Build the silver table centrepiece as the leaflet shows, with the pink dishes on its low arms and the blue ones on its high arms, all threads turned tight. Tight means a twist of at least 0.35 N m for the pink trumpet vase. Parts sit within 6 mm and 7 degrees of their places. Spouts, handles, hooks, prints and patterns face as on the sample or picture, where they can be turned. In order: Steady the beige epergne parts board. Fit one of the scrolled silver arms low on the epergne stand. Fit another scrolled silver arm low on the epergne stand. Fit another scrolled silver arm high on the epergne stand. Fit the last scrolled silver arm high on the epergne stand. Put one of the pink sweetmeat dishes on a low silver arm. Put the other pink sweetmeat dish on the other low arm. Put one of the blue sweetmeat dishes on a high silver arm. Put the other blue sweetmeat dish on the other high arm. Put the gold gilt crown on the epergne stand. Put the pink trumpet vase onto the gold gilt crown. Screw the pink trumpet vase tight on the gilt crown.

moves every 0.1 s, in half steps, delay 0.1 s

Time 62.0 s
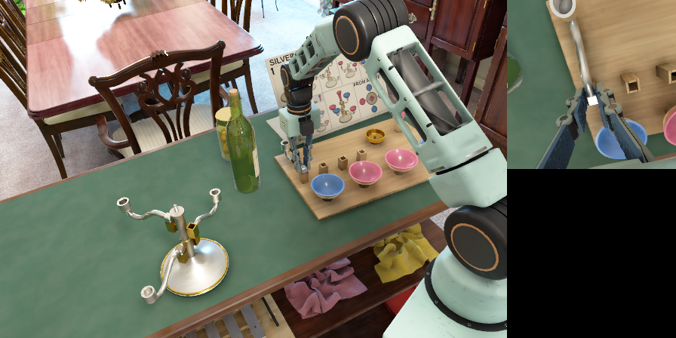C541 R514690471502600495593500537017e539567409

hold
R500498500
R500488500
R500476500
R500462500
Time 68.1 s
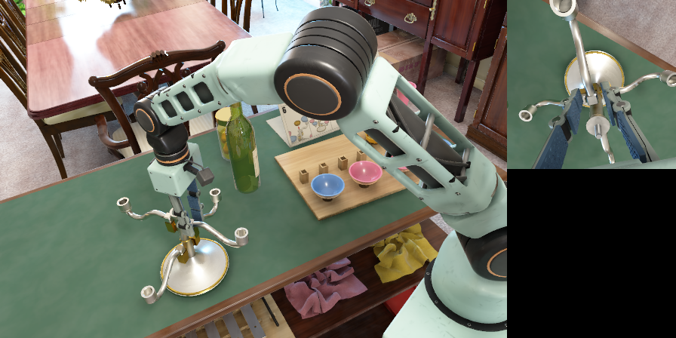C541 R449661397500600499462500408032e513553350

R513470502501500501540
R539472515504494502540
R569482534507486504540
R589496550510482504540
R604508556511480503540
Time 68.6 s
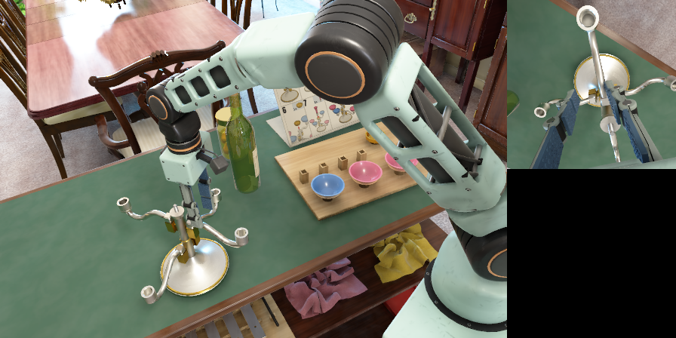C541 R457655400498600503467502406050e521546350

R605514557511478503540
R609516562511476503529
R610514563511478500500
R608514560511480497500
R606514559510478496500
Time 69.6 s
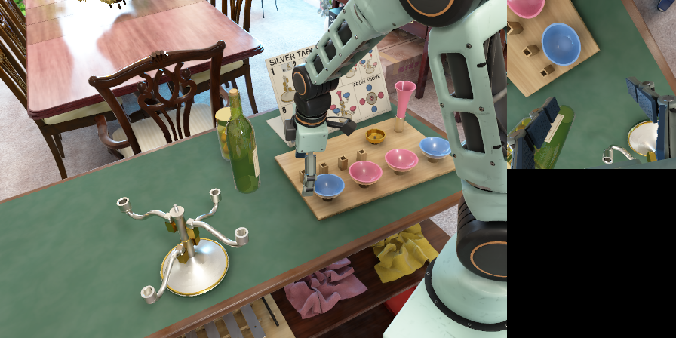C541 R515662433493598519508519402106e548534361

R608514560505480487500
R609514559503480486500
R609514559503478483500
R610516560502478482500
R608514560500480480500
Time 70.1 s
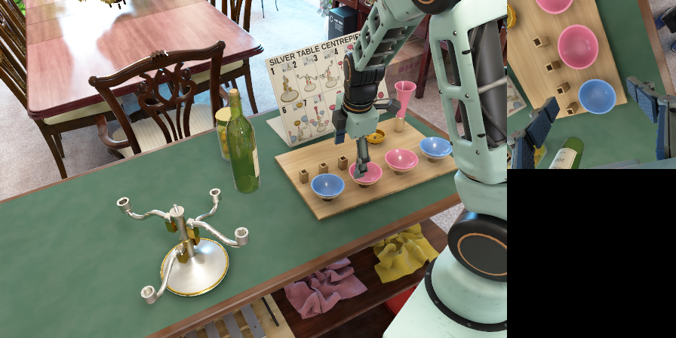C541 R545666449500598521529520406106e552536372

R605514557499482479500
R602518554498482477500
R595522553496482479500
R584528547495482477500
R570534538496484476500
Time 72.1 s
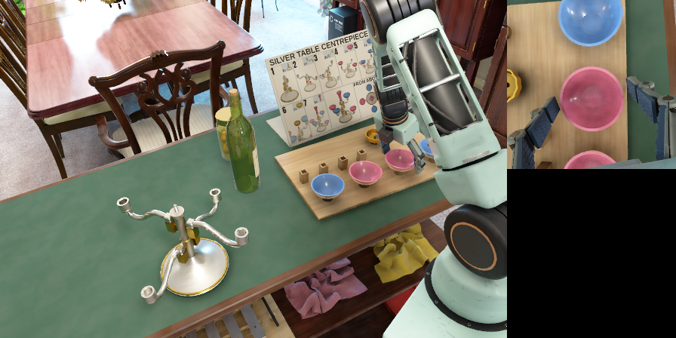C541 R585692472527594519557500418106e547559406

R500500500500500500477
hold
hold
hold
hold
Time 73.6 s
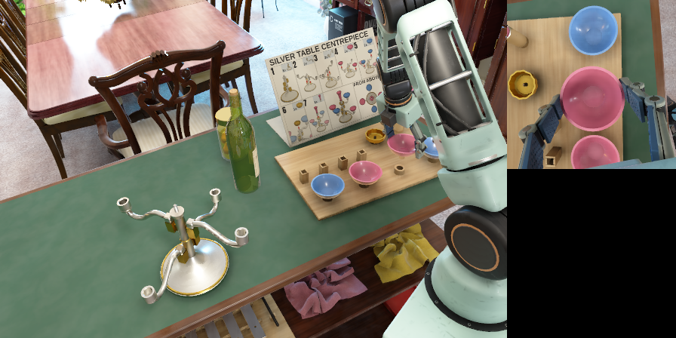C541 R585677472527594519557500418088e548551398

hold
R500496500
hold
hold
R494486497498492504500
R485472495498484507500
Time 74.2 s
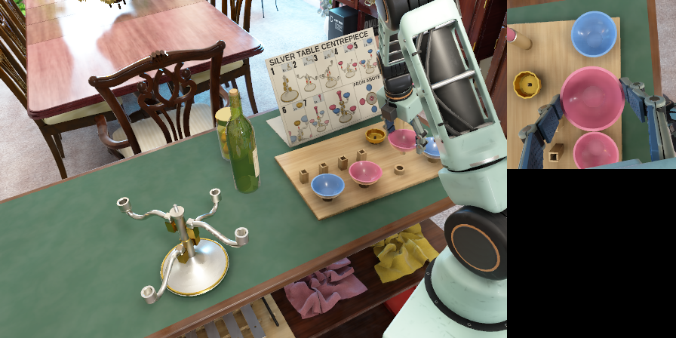C541 R585675472527594519557500418088e548550396

R462458489496472510500
R438454485496462510500
R414458477497454511500
R397470471498452510500
R386478471498454507500
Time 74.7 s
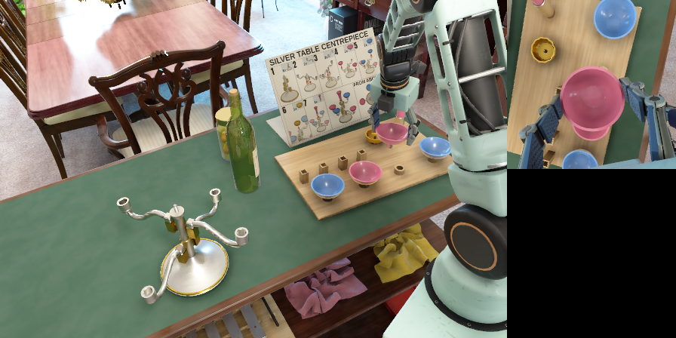C541 R572665468513597522578504438088e557541386

R385484469498456507500
R385486469500456506500
R386486468501456504500
R385488469501456504500
R385488469501456504500
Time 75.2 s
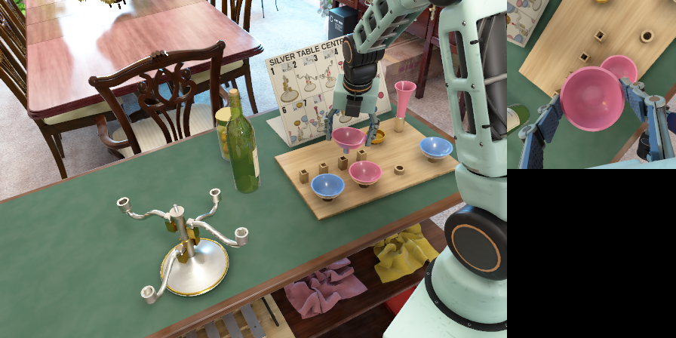C541 R541660460498597525597508476088e557536376

R387486469503458503500
R386486468503456500500
R387486469503456500500
R386488471504458502500
R387486469504458502500
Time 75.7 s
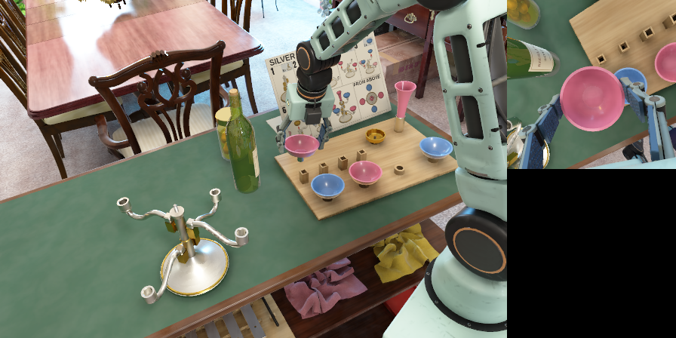C541 R510656451487596523598509518088e553536373

R387486469504458499500
R389488471504458499500
R386488468504456499500
R392492468504458499500
R399496472506460500500
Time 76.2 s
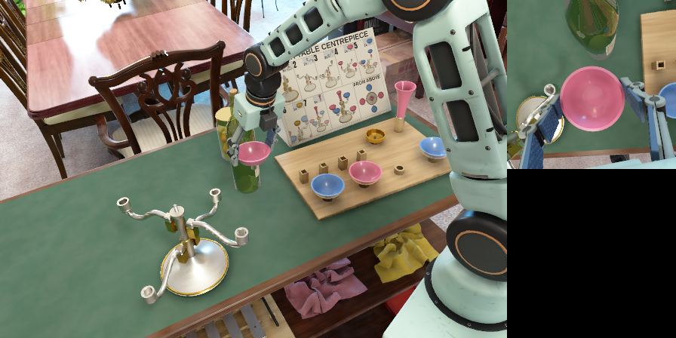C541 R479653442480596520583506556088e545539375

R410508475506462503500
R425518480503466503500
R451524486501476504500
R475524494501484504500
R493514498
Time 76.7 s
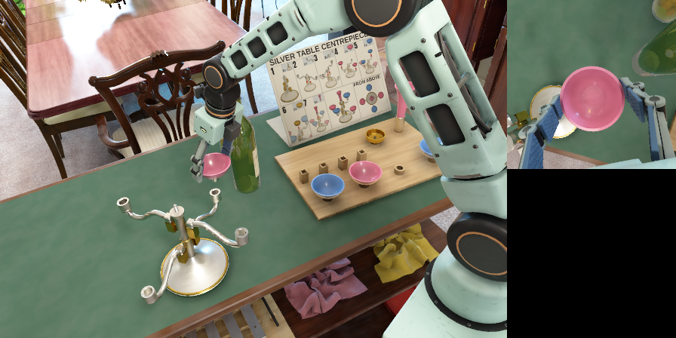C541 R457656436473595516561504579088e537545380

R500504500
hold
hold
R501510499
R502520496
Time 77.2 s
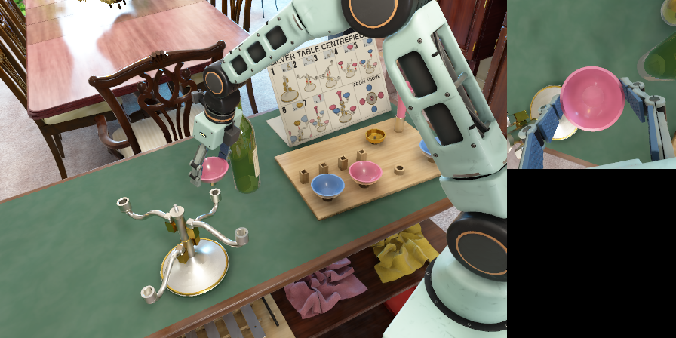C541 R456658436471594515558504581088e536546381

R502524496
R502522496
R503518497
R500512500
R499510501
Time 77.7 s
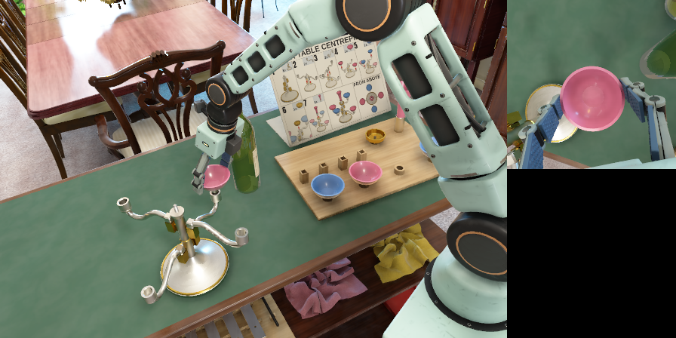C541 R456664435471595515558504581088e535547382

R497512503
R499514501
R500516500
R501510499
hold
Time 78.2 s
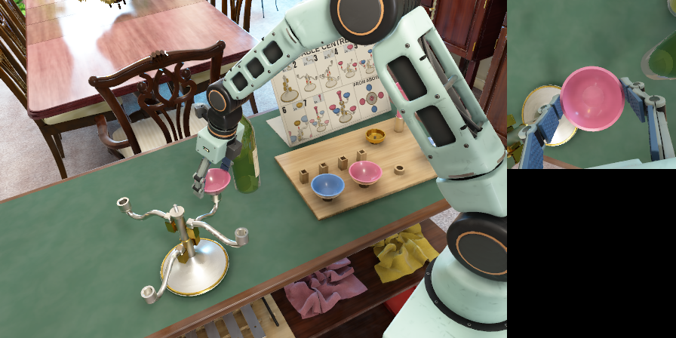C541 R456667436471595516558504581088e533548383

hold
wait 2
R500510500
R500518500500500500518
R500516500
R500504500
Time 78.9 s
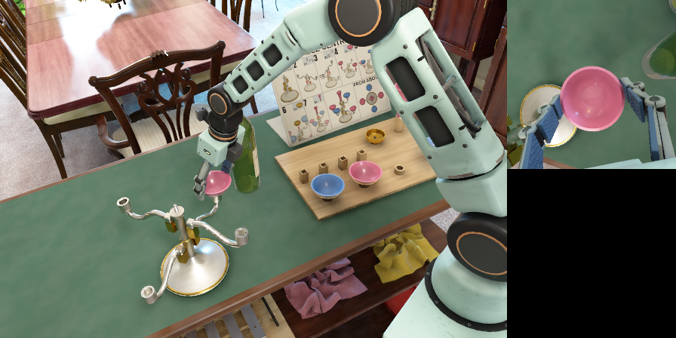C541 R456670435471595515558504581091e533549384

hold
R500496500
R500484500
R506472500499504499500
R534470498497518500500
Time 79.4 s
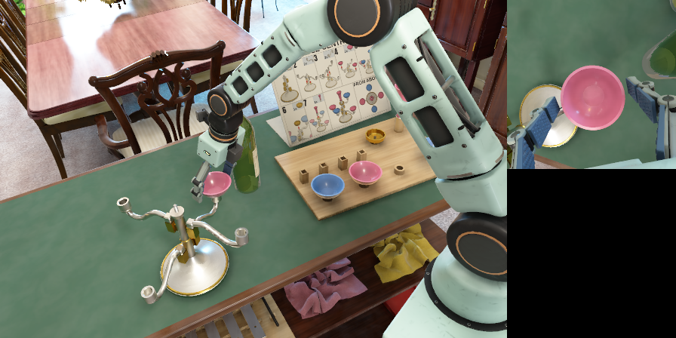C541 R456669435471595515558504581106e533549384

R567478497493536501500
R595490501490550504500
R613504502489560503500
R617510504487562501500
R616510505487562501500
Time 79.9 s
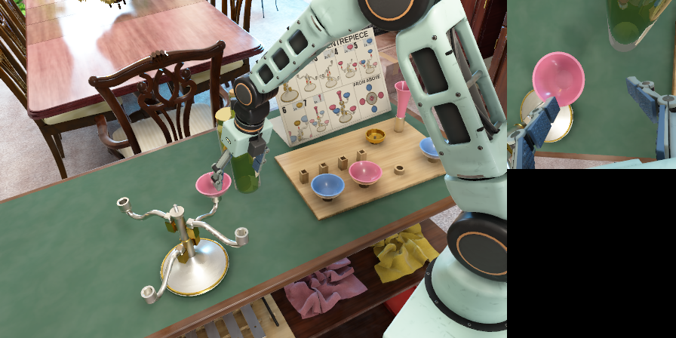C541 R476665435476595519583510554106e541541376

R617510512490564501500
R616510517490566498500
R611510521492564497500
R611510526492562497500
R611510532493564496500
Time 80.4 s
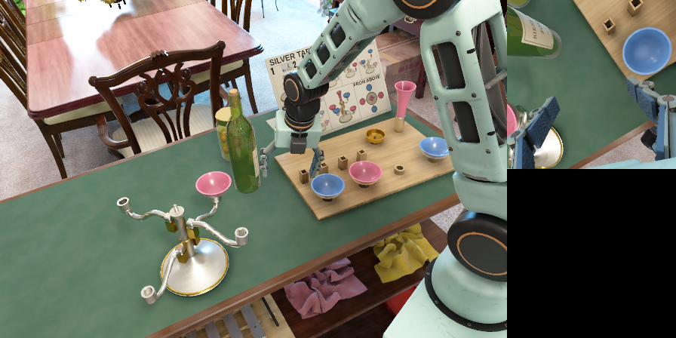C541 R507667439487597521599514496106e548537371

R607510536496564493500
R605510543497564491500
R602510549497562489500
R601512553499562487500
R591516551502560484500
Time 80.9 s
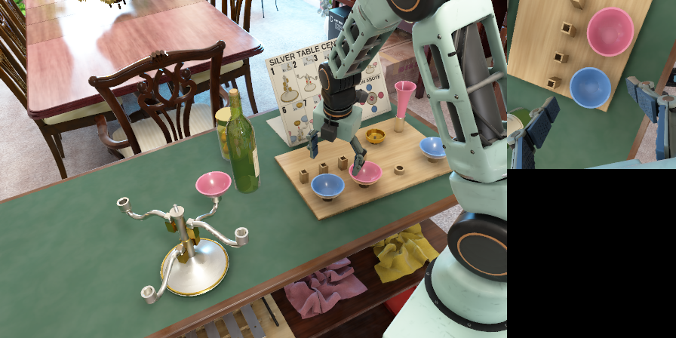C541 R536670449505598519579508439106e546539375

R578526544503554483500
R560532534505542482500
R538532522505530485500
R517526509503516489500
R506516503502508493500
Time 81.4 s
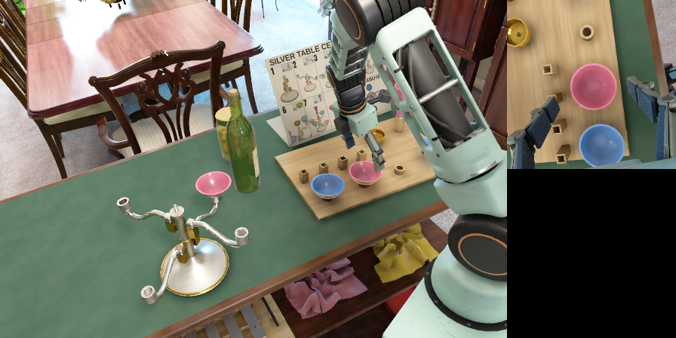C541 R555677460526596514545501411106e533550386

R501506501
hold
hold
R503512500
R506524500
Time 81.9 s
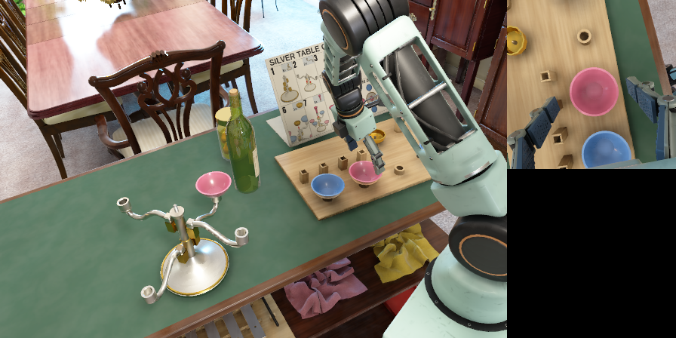C541 R556679460530595513542500409106e530553387

R507536502
R507540502
R506540500
R503534500
R500526500
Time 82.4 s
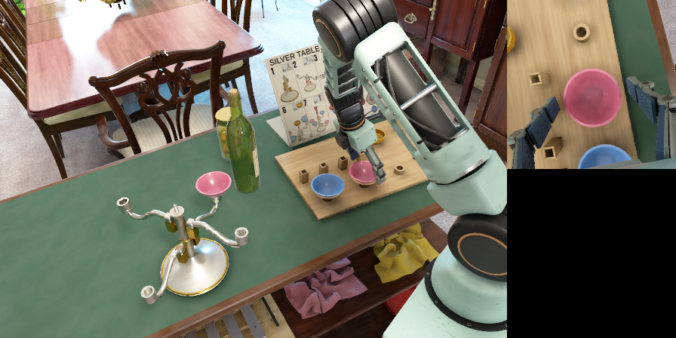C541 R558689461530595513542500409106e529557392

R499520501
R500512500
hold
hold
R500500500500500500477
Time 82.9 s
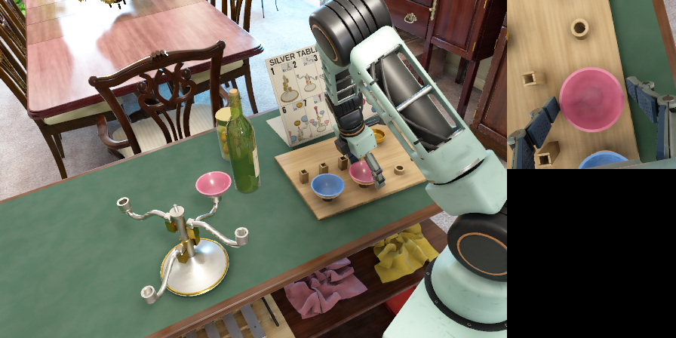C541 R558692461530595513542500409106e528560394

hold
hold
hold
hold
hold
R500494500
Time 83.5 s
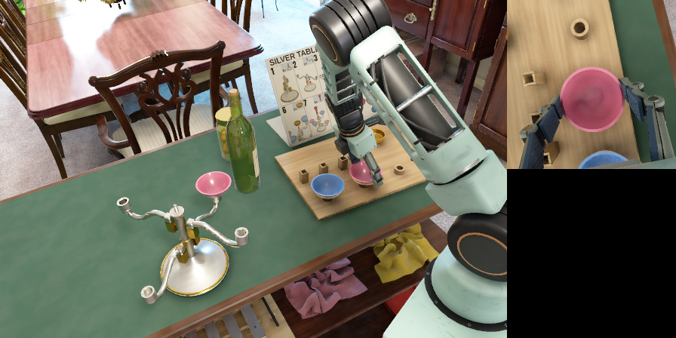C541 R558692461530595513542500409087e528560394

R500482500
R500468500
R501458499
R500450500
R500444500
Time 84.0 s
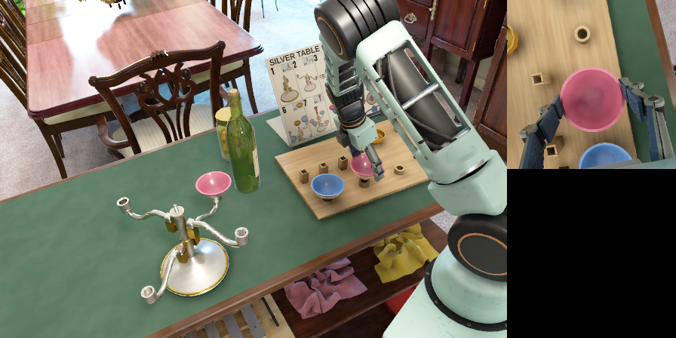C541 R558685461529595513542500409087e529556391

R500448500
R500462500
R500480500
hold
hold
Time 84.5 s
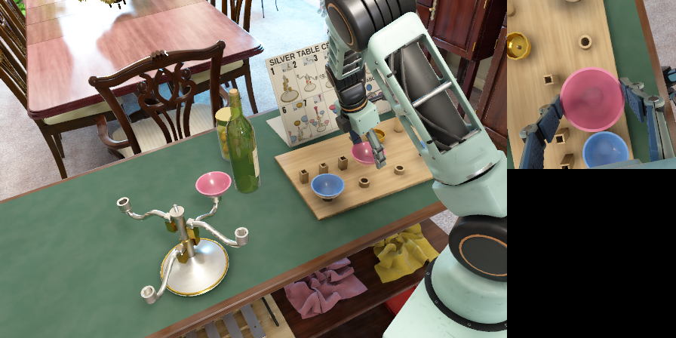C541 R558675461530595513542500409087e532551385

hold
R496488498500492503500
R487474493497484508500
R472460480495472513500
R455452468493460515500
R432452452493452515500
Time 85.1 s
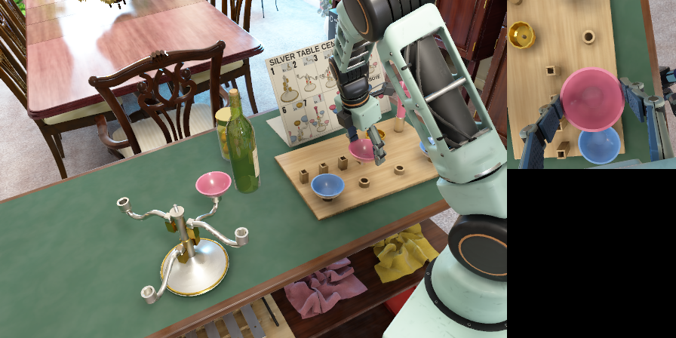C541 R555670459523596515553501415087e538545382

R418458440494448514500
R408466436497446511500
R405470433498448510500
R404474432498448510500
R407476432498450507500
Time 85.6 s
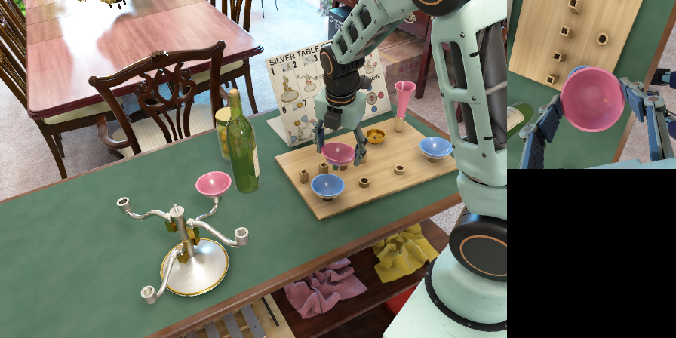C541 R533659443503598518586506449087e552534366

R405476433500450506500
R405476433503450506500
R408478433503452506500
R407476432504450504500
R405476433506450503500
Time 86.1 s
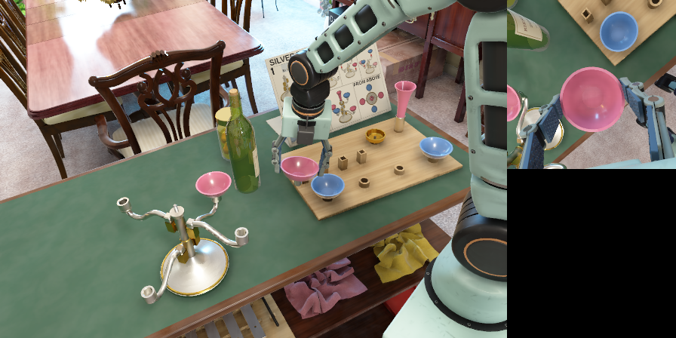C541 R507653424489598518599512495087e558531357

R404476432506450503500
R408476433506452503500
R409476434506452503500
R407476434507452502500
R404476432508452500500
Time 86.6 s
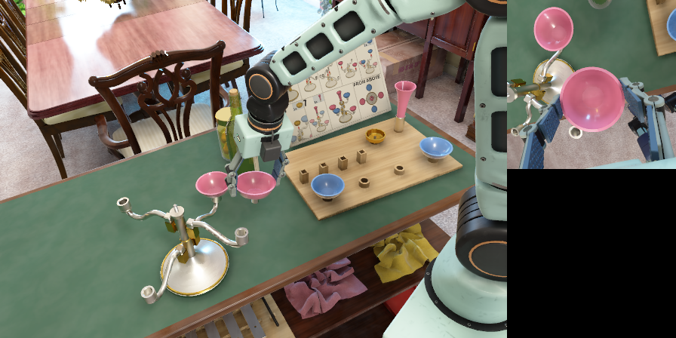C541 R482646406480597516590512541087e557531353

R407476432507452499500
R407476432507450499500
R407476434508452500500
R407478432510452499500
R411484433509454497500
